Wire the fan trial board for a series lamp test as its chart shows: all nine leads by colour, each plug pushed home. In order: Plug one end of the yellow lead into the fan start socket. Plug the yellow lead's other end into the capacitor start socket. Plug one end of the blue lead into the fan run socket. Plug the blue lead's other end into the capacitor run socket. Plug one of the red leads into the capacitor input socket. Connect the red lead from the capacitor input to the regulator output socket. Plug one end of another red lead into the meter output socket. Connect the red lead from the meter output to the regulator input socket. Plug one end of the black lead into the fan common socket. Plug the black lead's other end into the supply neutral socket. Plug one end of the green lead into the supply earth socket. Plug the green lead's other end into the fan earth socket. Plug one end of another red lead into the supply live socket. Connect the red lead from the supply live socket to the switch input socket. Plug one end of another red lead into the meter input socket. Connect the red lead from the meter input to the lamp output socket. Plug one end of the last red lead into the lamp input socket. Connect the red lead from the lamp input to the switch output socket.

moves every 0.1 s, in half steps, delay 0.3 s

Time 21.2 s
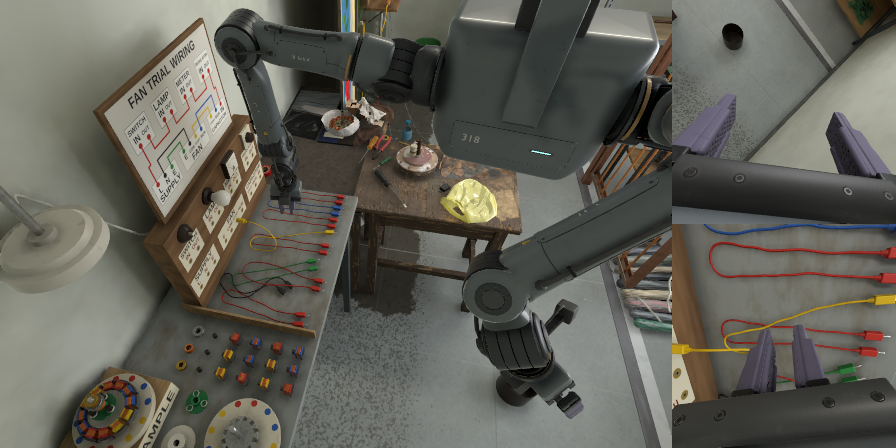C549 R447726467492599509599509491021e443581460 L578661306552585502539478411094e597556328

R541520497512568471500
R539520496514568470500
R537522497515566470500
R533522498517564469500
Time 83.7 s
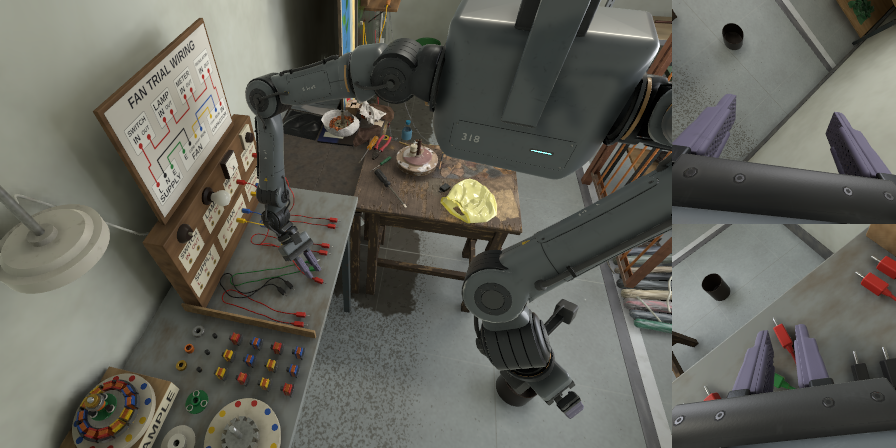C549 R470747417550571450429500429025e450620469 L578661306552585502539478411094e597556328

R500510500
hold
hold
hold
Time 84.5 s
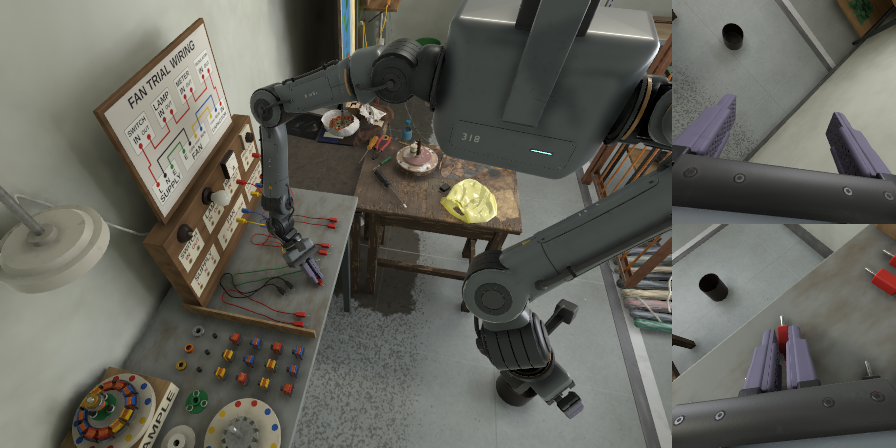C549 R472752415550571450429500429012e451626467 L578661306552585502539478411094e597556328

R486450528513518500500
R483448539521534501500
R479450547528550501500
R476454554530560503500
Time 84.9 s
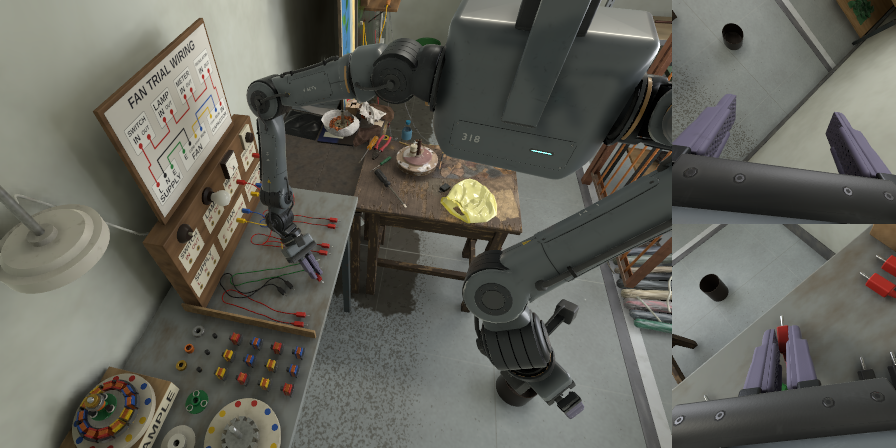C549 R471746417548572450427501432012e450621469 L578661306552585502539478411094e597556328

R471456560528562503500
R470456562524562503500
R467458567522562503500
R465458572518564505500
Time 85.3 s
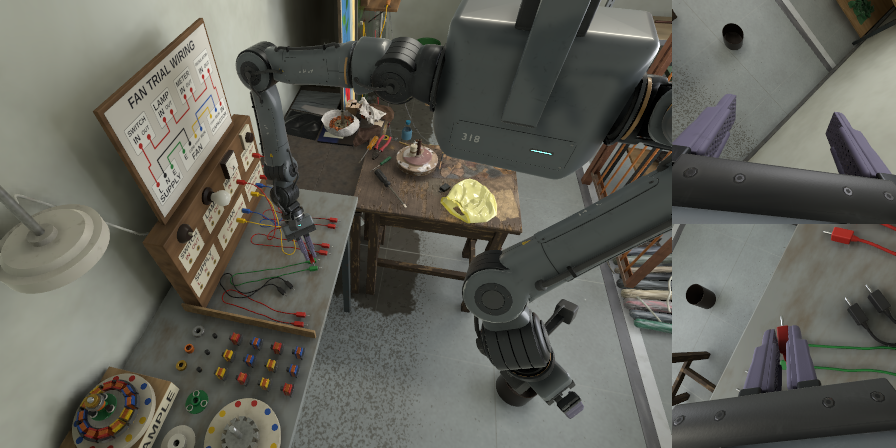C549 R466735428527584452406511466012e447603473 L578661306552585502539478411094e597556328

R461458576516562505500
R460458576513562508500e504454501
R458460577511562509500
R458462579509562510500
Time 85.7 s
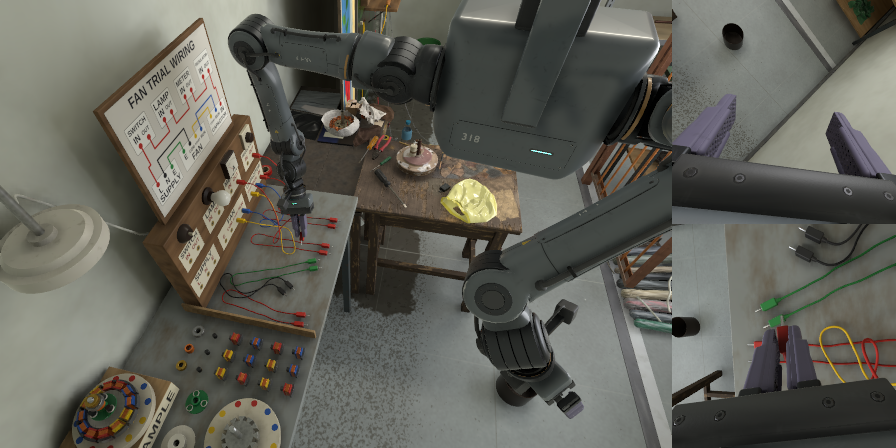C549 R458726443503591459402510515012e446589472 L578661306552585502539478411094e597556328

R457462581508560510500
R454462580504560513500
R453462581503560516500
R454464580501562516500
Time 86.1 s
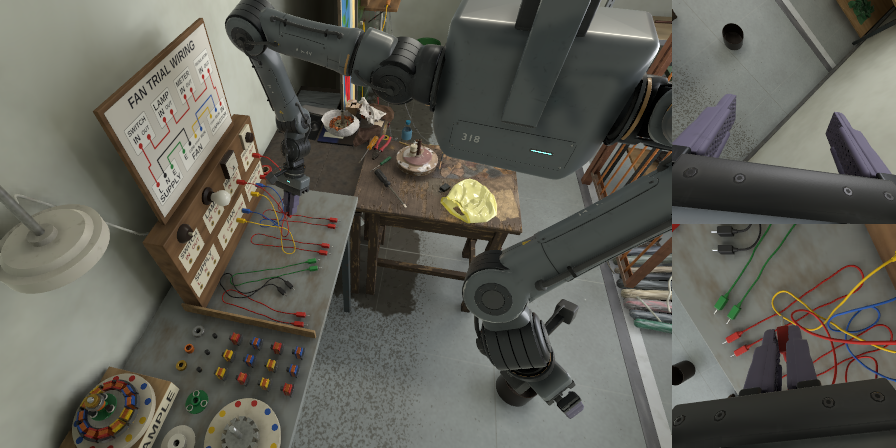C549 R449717461480594471419501559012e447579472 L578661306552585502539478411094e597556328

R454468578498562520500
R453470576497562524500
R454474574496562527500
R455476569493560530500
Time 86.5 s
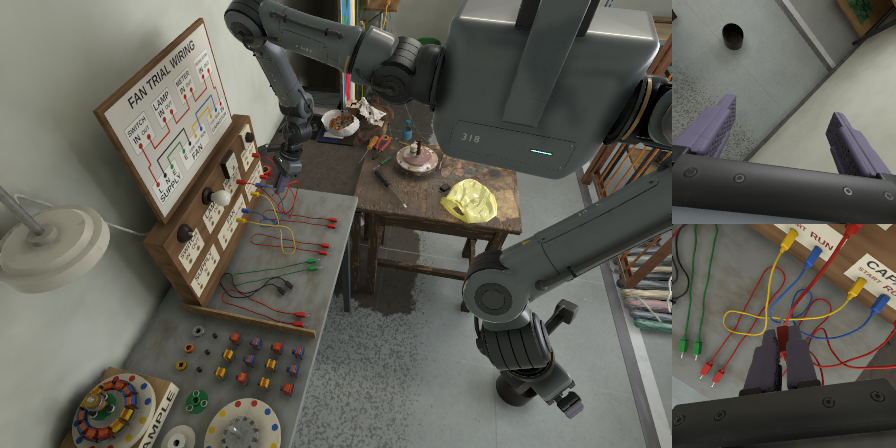C549 R439708479459590487455493589012e448575471 L578661306552585502539478411094e597556328

R458484564491556530500
R461490555490548528500
R463500541492532521500
R466508530496516514500
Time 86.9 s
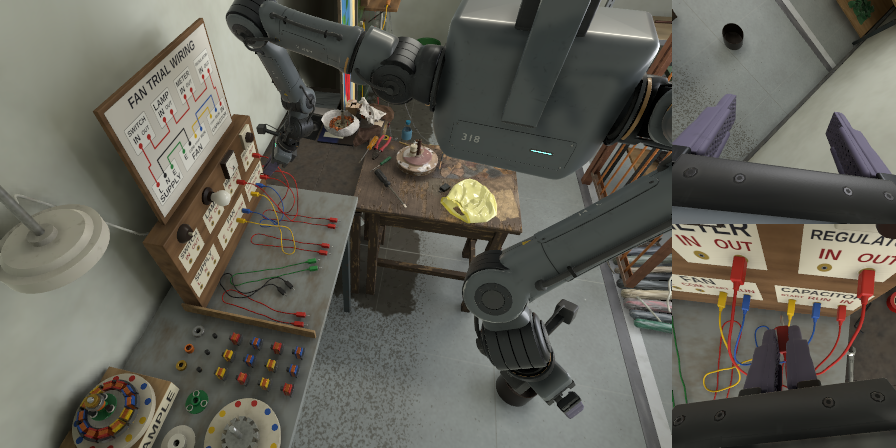C549 R429703495440579506501493600012e448575473 L578661306552585502539478411094e597556328

R480508517
R495504504500502500500
R500500500
R500500500500500500500
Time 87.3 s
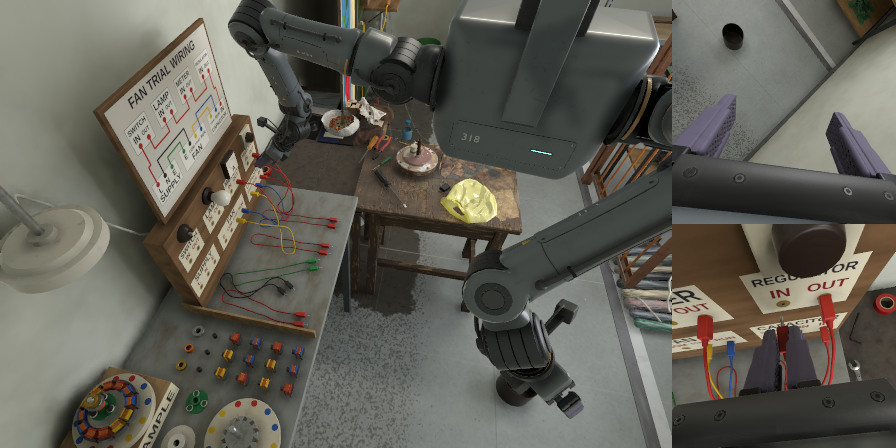C549 R421703503431571516522500597012e448580474 L578661306552585502539478411094e597556328

hold
hold
hold
hold
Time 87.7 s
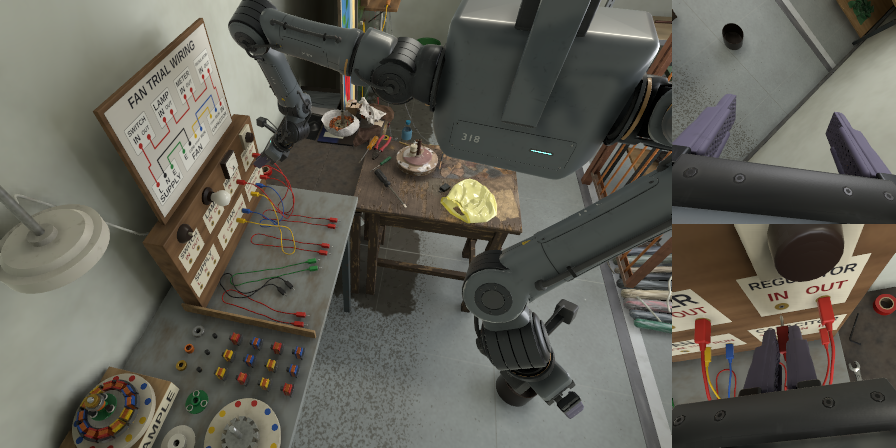C549 R421703503431571516523500597012e448580474 L578661306552585502539478411094e597556328

R496500501
R491500505
R485498507
R483498506
R480498504
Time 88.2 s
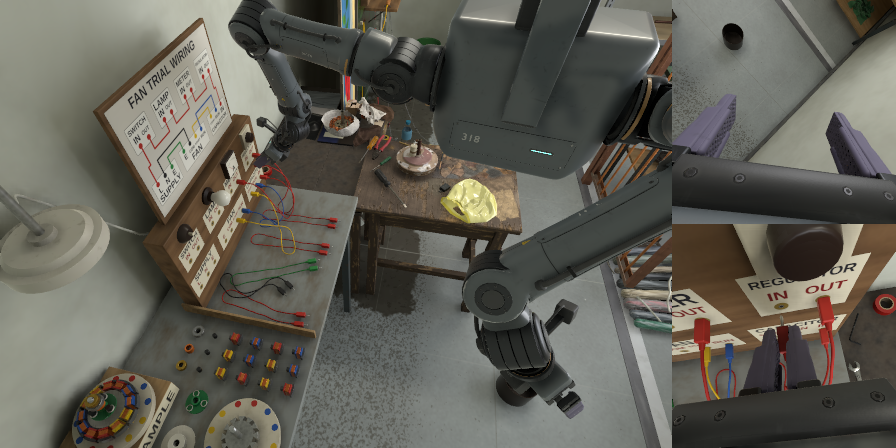C549 R421703503431571516523500597012e448580474 L578661306552585502539478411094e597556328

R478498505
R471496507
R466496507
R473494507
